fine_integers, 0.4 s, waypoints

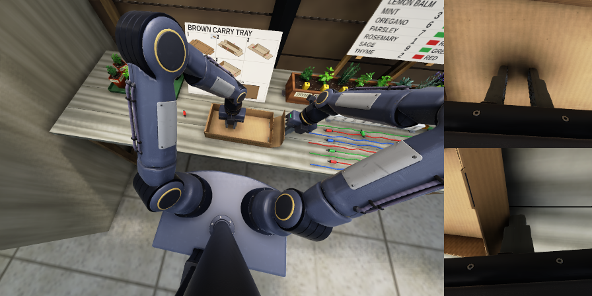R 404 -211 50, -1 29 -96, 0 -96 -29, 0. L 414 39 15, -2 0 -100, 1 -100 0, 26. Base. Camera 27 10 642, 38 7 -92, 18 -98 0
40393,-21071,4962,-28455,13,142,0,41443,3866,1475,-31391,-230,281,2624,0,0,0

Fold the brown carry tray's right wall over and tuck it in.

40479,-25184,3379,-29615,112,62,3000,41280,3807,248,-31386,-209,505,2633,-3,5,4
